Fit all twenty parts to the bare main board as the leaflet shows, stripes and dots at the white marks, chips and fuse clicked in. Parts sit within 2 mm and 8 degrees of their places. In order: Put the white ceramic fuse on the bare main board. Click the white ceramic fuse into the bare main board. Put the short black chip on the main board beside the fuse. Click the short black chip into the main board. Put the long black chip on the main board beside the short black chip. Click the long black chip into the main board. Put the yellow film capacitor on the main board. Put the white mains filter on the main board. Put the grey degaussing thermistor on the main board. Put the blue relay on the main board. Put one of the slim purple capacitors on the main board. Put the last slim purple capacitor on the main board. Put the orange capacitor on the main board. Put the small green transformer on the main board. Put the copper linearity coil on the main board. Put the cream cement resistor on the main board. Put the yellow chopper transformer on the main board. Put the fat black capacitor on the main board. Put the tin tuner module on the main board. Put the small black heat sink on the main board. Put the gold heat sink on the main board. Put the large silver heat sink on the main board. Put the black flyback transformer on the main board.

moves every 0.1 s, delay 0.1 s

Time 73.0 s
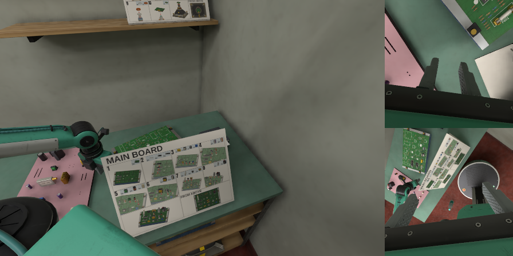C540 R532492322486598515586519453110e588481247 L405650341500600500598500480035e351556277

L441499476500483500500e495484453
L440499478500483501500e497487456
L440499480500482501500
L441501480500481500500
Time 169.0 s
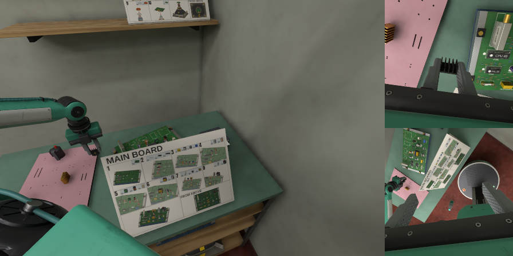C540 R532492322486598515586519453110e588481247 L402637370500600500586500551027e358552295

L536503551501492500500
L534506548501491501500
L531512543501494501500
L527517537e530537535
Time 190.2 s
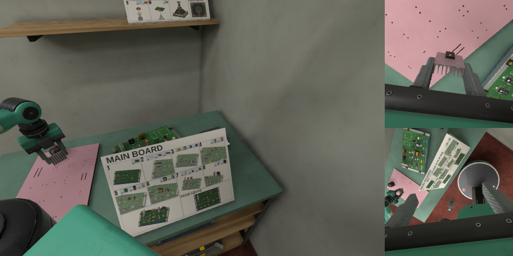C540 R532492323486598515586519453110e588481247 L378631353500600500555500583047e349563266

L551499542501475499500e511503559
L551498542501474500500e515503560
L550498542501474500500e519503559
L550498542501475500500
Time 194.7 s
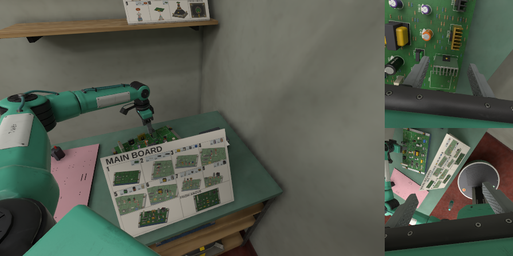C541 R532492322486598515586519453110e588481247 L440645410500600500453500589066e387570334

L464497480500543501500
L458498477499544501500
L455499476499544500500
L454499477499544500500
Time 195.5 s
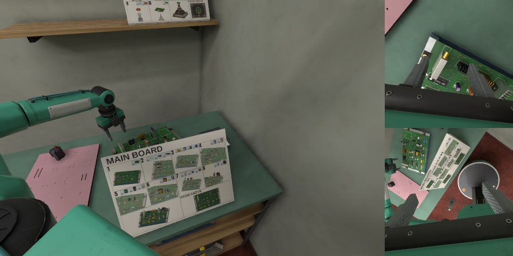C540 R532492322486598515586519453110e588481247 L405644394500600500570500571066e365566311

L452499483500545501500
L452498485500544500500
L451498487499544500500e489498481
L451499489499544500500e491500484
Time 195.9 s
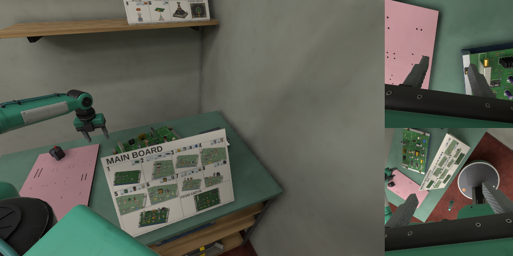C540 R532492322486598515586519453110e588481247 L384644387500600500599500515066e359564300

Re496502503 L451499491500544500500e493501485
L451498493500544500500
L453498494500544501500
L457499494500545501500
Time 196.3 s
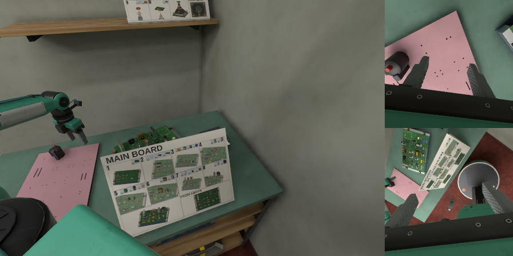C540 R532492322486598515586519453110e588481247 L364643384501600500588499453066e357563295

L461499495500545501500
L467499496500542500500
L472500496500537500500
L474501496500527501500
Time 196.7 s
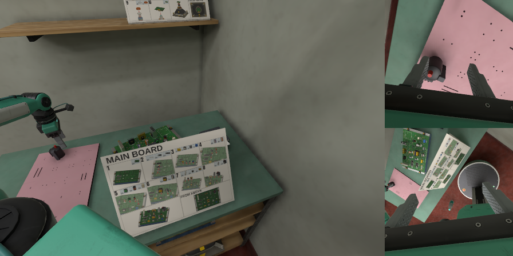C540 R532492322486598515586519453110e588481247 L348643382501600500545500411066e356562293

L473501496500513501500
L477502496
L486505497
L494505498
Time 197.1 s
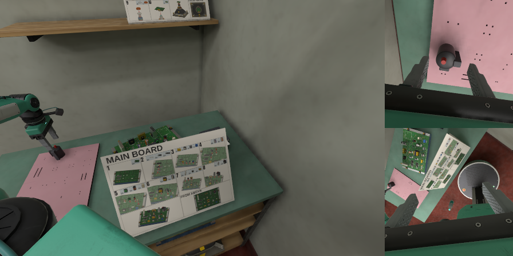C540 R532492322486598515586519453110e588481247 L338645381500600500528500404066e357563294

hold
hold
hold
L500503497
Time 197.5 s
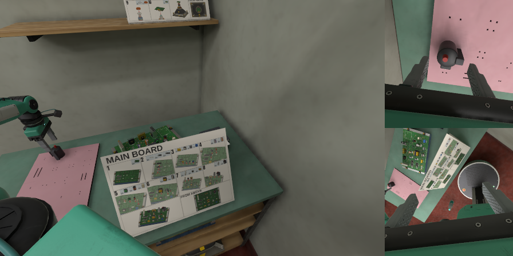C540 R532492322486598515586519453110e588481247 L337646381500600500529500404066e357563295

L500510496
L500516497
L500518499
L501517499
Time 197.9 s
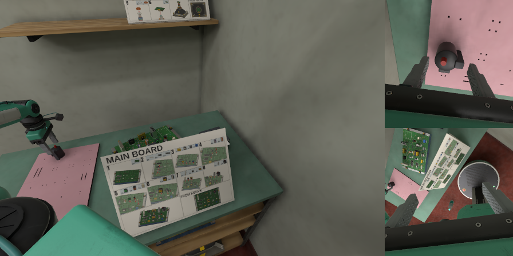C540 R532492322486598515586519453110e588481247 L337652381500600500529500404066e358563296

L501513498
L501507498
L500503498
hold
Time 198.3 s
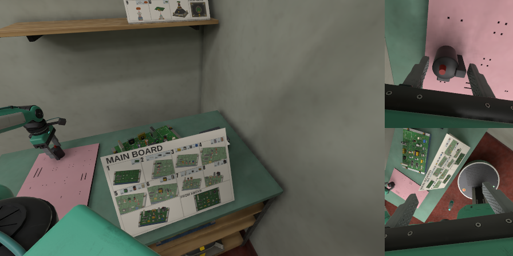C540 R532492322486598515586519453110e588481247 L337657380500600500529500404066e358564298

hold
L501498499500500500475
hold
hold
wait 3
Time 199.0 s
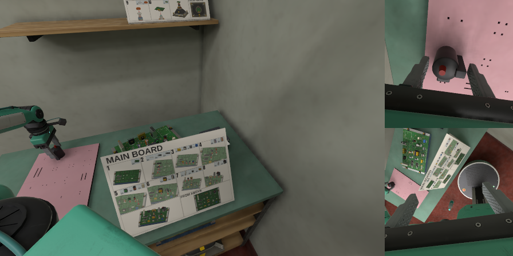C540 R532492322486598515586519453110e588481247 L337657380500600500529500404051e358564298

hold
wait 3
L500493499
L500486499
L501477499
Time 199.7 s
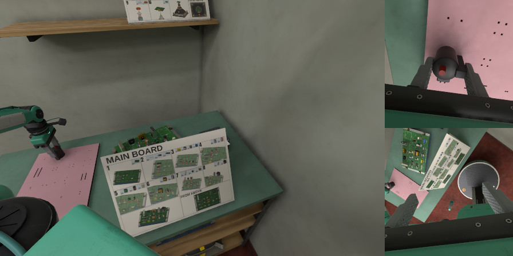C540 R532492322486598515586519453110e588481247 L337655380500600500529500404051e358564297

L504470499
L514462503
L524457507500499500500
L536462511500493500500
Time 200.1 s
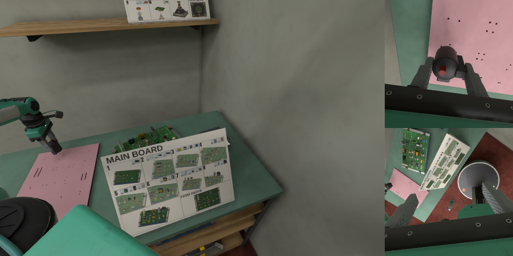C540 R532491322486598515586519453110e589481247 L341643382500600500529500404051e357562293

L544472514500485500500
L550483516501474500500
L553489517501465500500
L558494518501465499500
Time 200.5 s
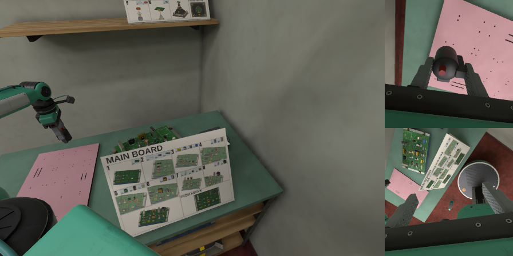C540 R532492322486598515586519453110e588481247 L362633389499600501560501420051e358562297

L561497519500469499500
L562498520500472500500
L562498520500473500500
L562498519501473500500
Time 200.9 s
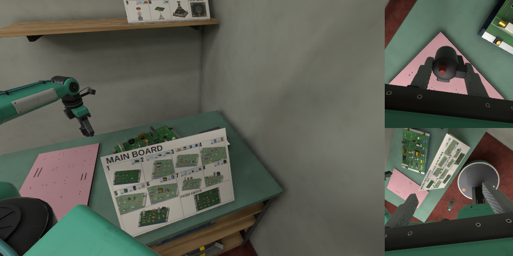C541 R532492322486598515586519453110e588481247 L387632398500600500588500452051e364566309

L562498519501472499500
L561498519501472500500e527506535
L562497519500473500500e531504536
L562497520501473500500e534505536
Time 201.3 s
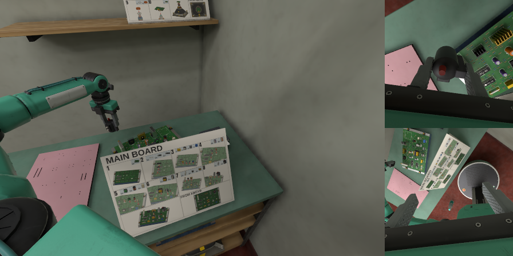C541 R532492322487598515586519453110e588481247 L409633406500600500599500485051e375568323

L562498520501472499500e537504536
L562498519501472499500e540505535
L561497519501472500500
L557499517501470500500
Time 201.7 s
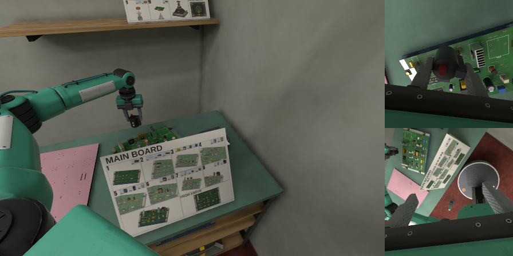C541 R532491322486598515586519453110e588481247 L435632414500600500597500525051e391570336

L552501516501470500500
L544508513500478500500
L535517510500488500500
L522526505501495500500
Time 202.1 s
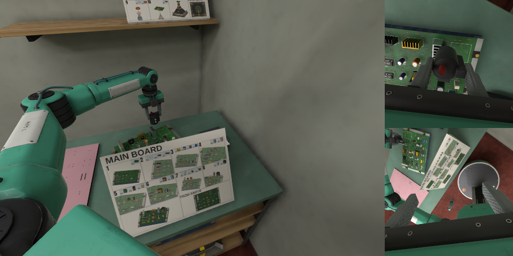C541 R532491322486598515586519453110e587480246 L455635422500600499582501557051e406573345

L510530502
L502525500e509508503
L500516499
L501506498
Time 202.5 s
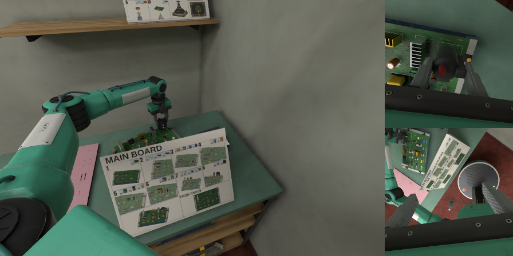C541 R532491322486598515586519453110e587480246 L459647423500600500580500560051e409577346

hold
hold
hold
hold
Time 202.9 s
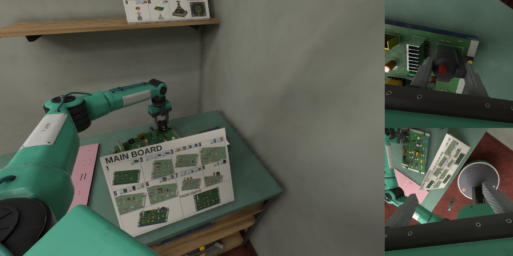C541 R532491322486598515586519453110e587480246 L459648423500600500580500559051e409577346

hold
hold
L499497498
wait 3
L501498498
L502498498
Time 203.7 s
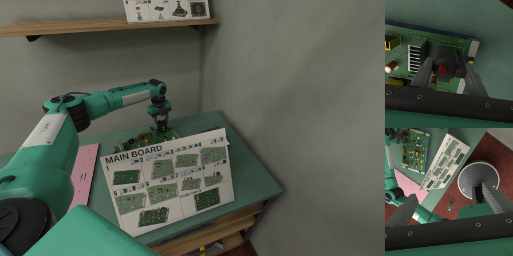C541 R532491322486598515586519453110e587480246 L459648423500600500580500559051e409577346

L502499498
L501500498
L500501498
L500501499
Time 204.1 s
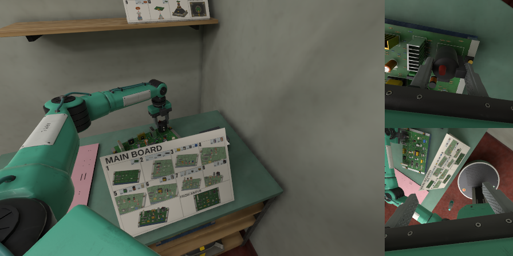C541 R532491322486598515586519453110e587480246 L459649423500600500580500559051e409578346

L501502499500499500500
L501503499
L501503498500500500500
L500505498
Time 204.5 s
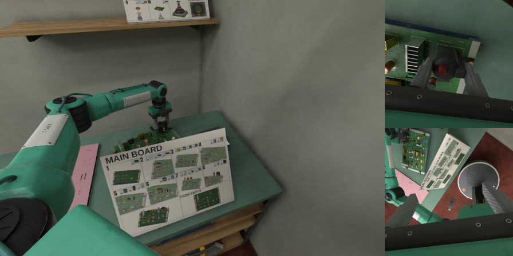C540 R532491322486598515586519453110e587481247 L459650423500600500580500560051e410578346

hold
hold
L500500498
L500496498
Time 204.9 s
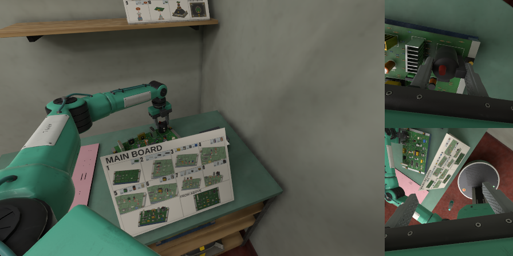C540 R532491322486598515586519453110e587481247 L459650423500600501580500560051e410578347

L501494498
L501494497
hold
L500498498
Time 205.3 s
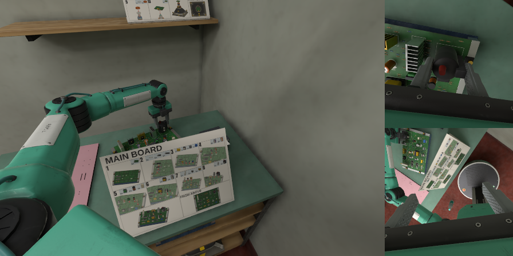C541 R532491322486598515586519453110e587480246 L459649422500600500580500560051e409578346

L501501499
L501503499
L500504499
L500503498
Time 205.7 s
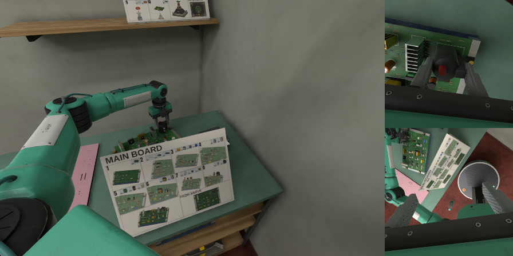C541 R532491322486598515586519453110e587480246 L460651422500600500580500560051e410579346

L500501498
hold
hold
hold
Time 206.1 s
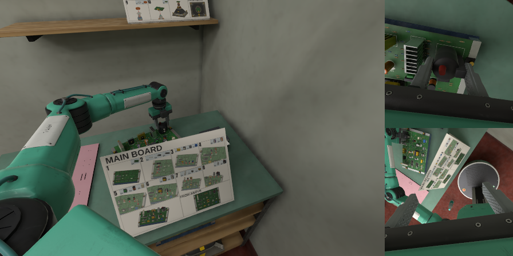C540 R532491322486598515586519453110e587481247 L460651423500600500580500560051e410579346

L500501498500500500510
hold
hold
hold
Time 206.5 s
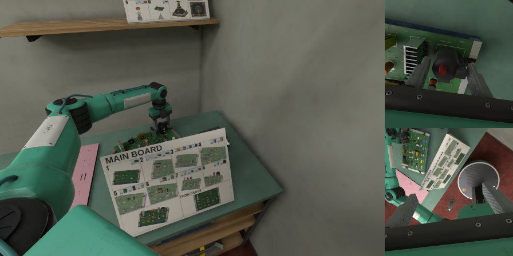C541 R532491322486598515586519453110e587481247 L459652422500600500580500560061e410579346

L500494499
L500487499
L501475498
L501463497
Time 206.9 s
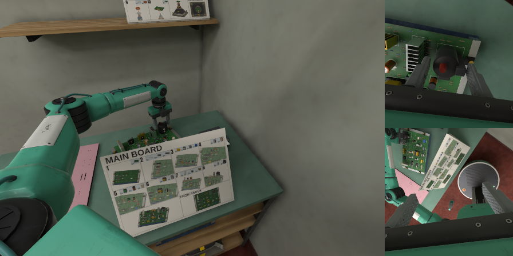C541 R532491322486598515586519453110e587481247 L459647422500600500580500560061e409577346

L501452494e494480500
L500445490
L501441485500500500540
L502442479500500500540
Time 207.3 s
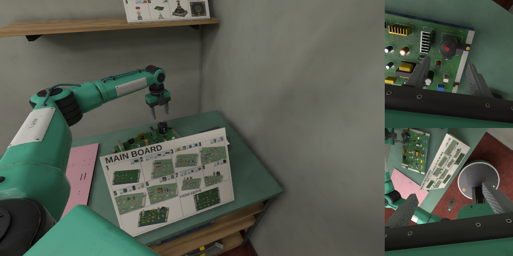C541 R532491322486598515586519453110e587480247 L460626419500600500580500560067e404569344

L502448470500500500540
L502455460499500501521
L503466454e479489487
L503478451e478493486
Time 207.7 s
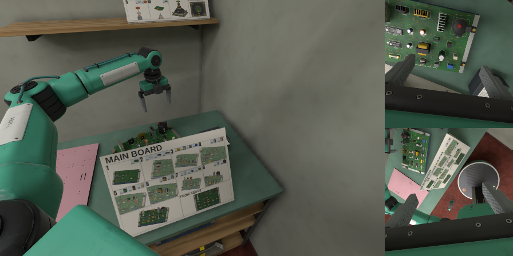C541 R532491322486598515586519453110e587481247 L461608404500600501580500560110e395563340

L503488453e480495486
L503496459e484500489
L503499468
L502500477
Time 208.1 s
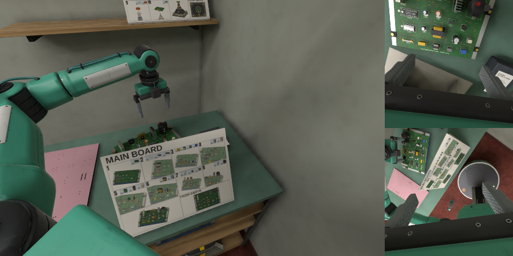C540 R532492322486598515586519453110e588481247 L462605388499600500580500560110e388563335

L501500486
L501499493500500499500
L501499497
L500499499500500500500
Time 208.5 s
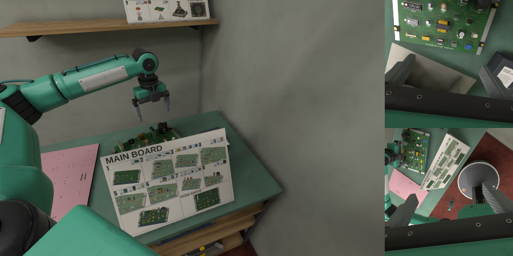C540 R532492322486598515586519453110e588481247 L462605384500600500580500560110e386563333

L500499499
hold
hold
hold
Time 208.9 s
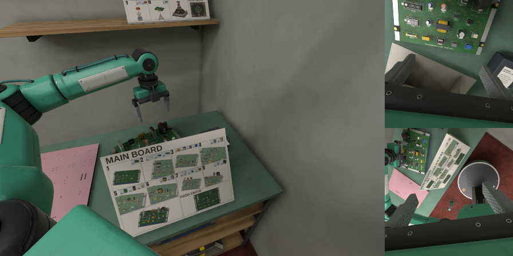C540 R532492322486598515586519453110e588481247 L462605384500600500580500560110e386563333

hold
hold
hold
hold
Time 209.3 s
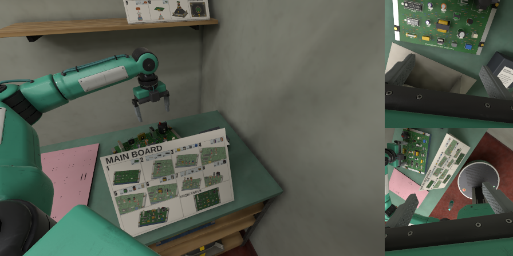C540 R532492322486598515586519453110e588481247 L462605384500600500580500560110e386563333

hold
hold
hold
hold
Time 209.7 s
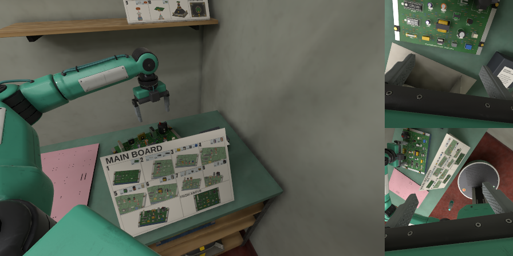C540 R532492322486598515586519453110e588481247 L462605384500600500580500560110e386563333

done
